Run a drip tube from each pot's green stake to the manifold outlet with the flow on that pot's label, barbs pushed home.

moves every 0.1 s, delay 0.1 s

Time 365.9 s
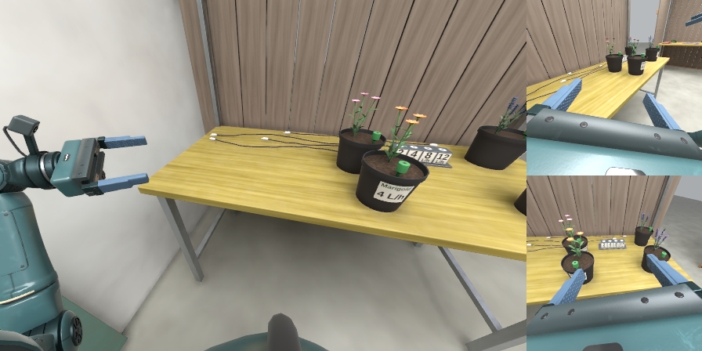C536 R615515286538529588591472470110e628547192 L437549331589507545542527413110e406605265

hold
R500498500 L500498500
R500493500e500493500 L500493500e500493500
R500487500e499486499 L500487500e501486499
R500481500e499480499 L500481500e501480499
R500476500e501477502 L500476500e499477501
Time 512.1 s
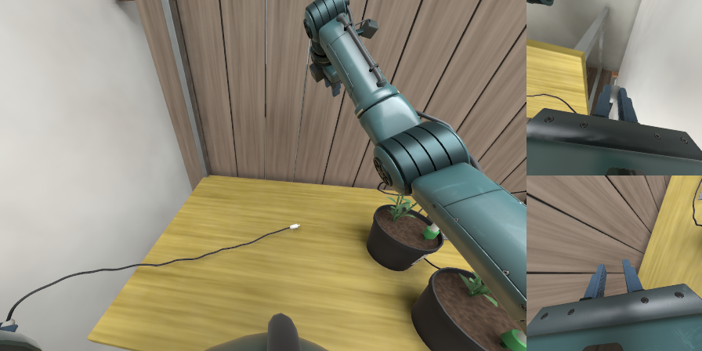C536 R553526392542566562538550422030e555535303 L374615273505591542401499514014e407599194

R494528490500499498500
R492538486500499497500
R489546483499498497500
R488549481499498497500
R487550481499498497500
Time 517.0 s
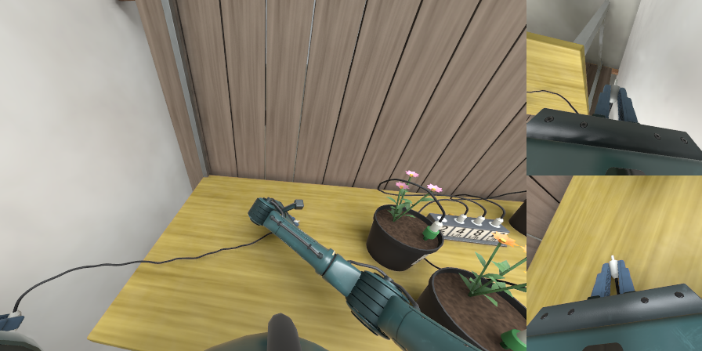C536 R531629357554573541540520411014e554598283 L374613280505589546401499512014e405600198

R501475509501508514500 L504487549509497499500
R501473511502509515500 L506484553510497499500
R501472512503509516500 L507482553510496500500
R500471512503508516500 L508480551510496500500
R500471512503509516500 L509479550510496500500
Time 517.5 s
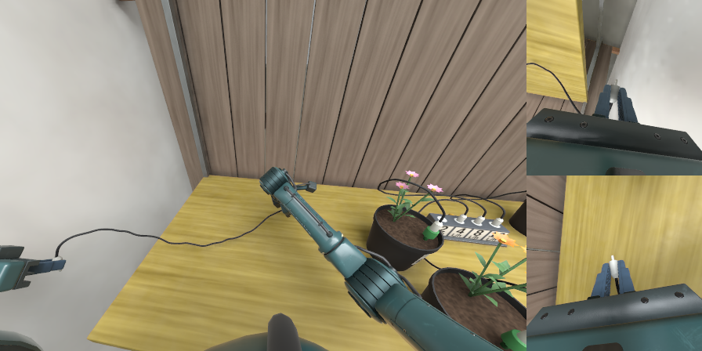C536 R531615362537585537518532407014e554593287 L377605307502580561400498506014e397602215

R499469513503509515500 L511477550510496500500
R499468514503509515500 L512476549509497500500e489498538
R499466514504509516500 L513474547508497501500e489495539
R499465514504510516500 L513473545508496501500
R498464514504510515500 L514471544507496500500
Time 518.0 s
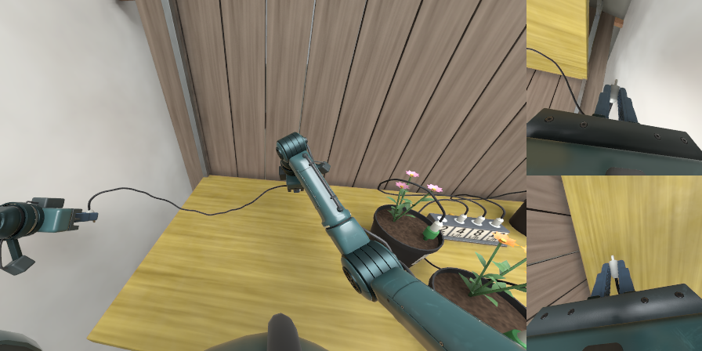C536 R530597370518591537491539408014e551585292 L383592333496569572400496498014e390600235

R498463514504510515500 L515470544507496500500
R499462513504510515500 L516469542506496500500
R499462512504510515500 L517468541506497500500
R498461511504509515500 L517468540506497500500e500483543
R499460511504510515500 L518467539505496500500e505483545
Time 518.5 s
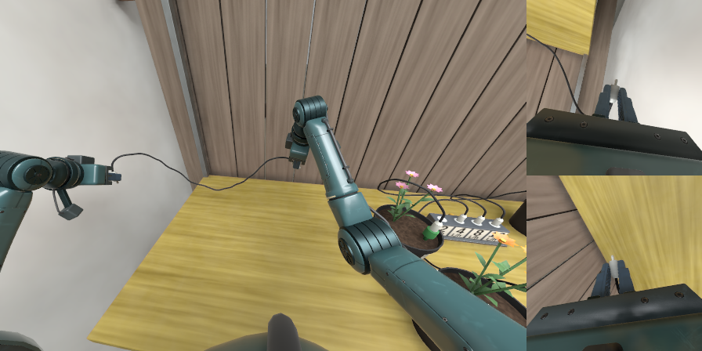C536 R529577377499591542463539416014e549573298 L392575356491561579400496491014e386590257

R500460510504510514500 L518466538504496500500e509482546
R500460509504510514500 L518465537504497500500
R500460508503511514500e503477506 L519465537503497500500
R501460506503511514500e505477506 L519464536503497499500
R502460505503510514500e502477505 L519463535502497499500
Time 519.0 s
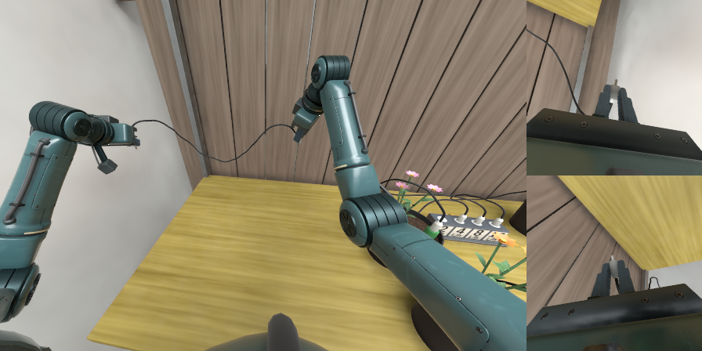C536 R529555381485586549438531428014e549560302 L401556377485556581401497484014e393579282

R502459503503510514500 L519463534502496500500
R502459501503511514500e503478504 L519462533501496500500
R503460499503511514500e506481503 L519461532501497499500
R504460496502511514500e503481502 L519461532500497499500
R504460494502511513500e502482501 L518461531499497499500
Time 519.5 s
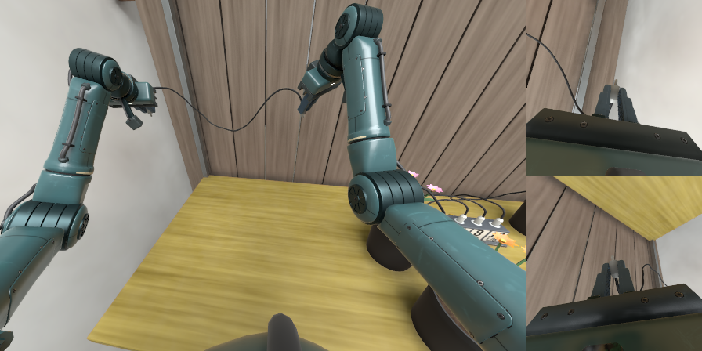C536 R531533381474578557419515444014e550549303 L411536395480555581403498477014e408561302

R504463492502510512500 L516463529499497498500
R505467491501509511500 L515466526499497498500
R503475493500507509500 L512475519
R502484495500504506500 L507484512
R500493497 L503494507500500499500
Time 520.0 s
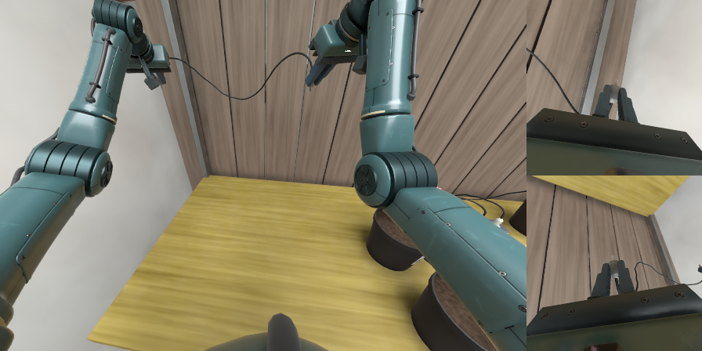C536 R533518378470572563410500456014e550542304 L417520407478557579404499473014e421541309

hold
R500501500500501500500 L500500500500500500500
hold
hold
hold
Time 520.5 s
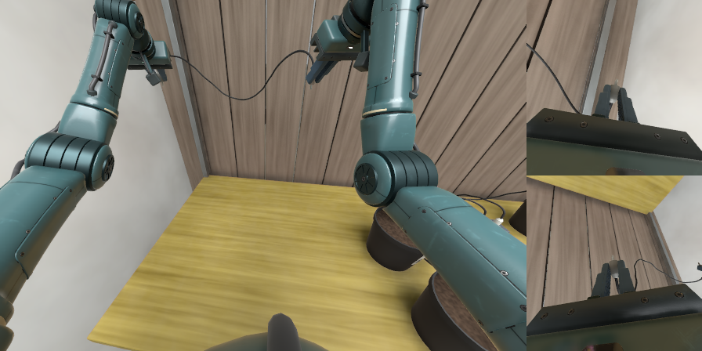C536 R533518377470572563410500457014e550542304 L418520407478558579404500473014e422539309

hold
hold
hold
hold
hold
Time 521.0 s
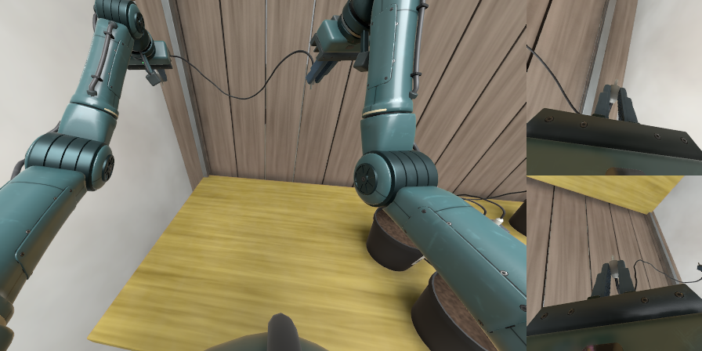C536 R533518377470572563410500457014e550542304 L418520407478558579404500473014e422539309

hold
hold
B500498499
B499496499
B499494499
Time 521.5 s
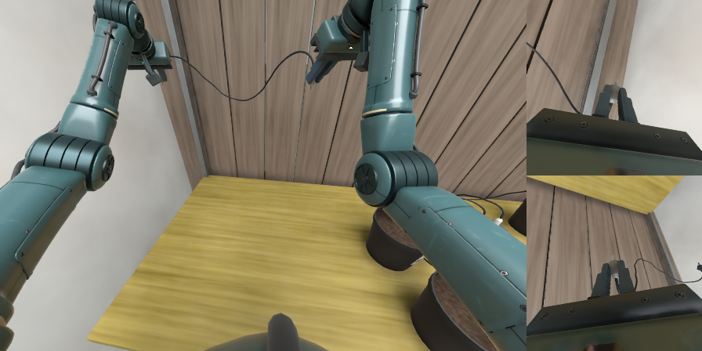C536 R533518377470572563410500457014e550542303 L418520407478558579404500473014e423539309

B499493498
B499491498
B498489497
L501500500 B498486497
B498485496
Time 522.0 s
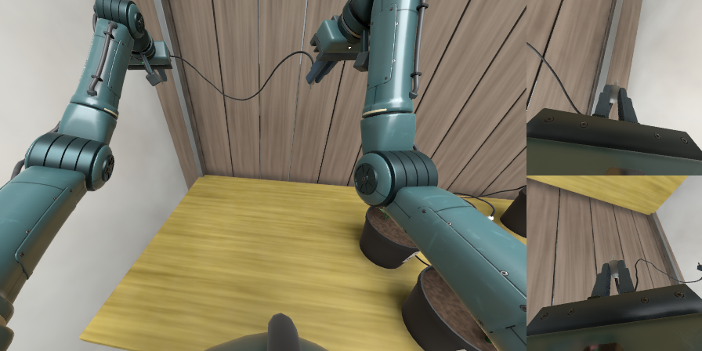C536 R533518377470572563410500457014e550542304 L418520407478558579404500473014e423540309

B497483496
B497481495
B497479495
B497478494
B496477494
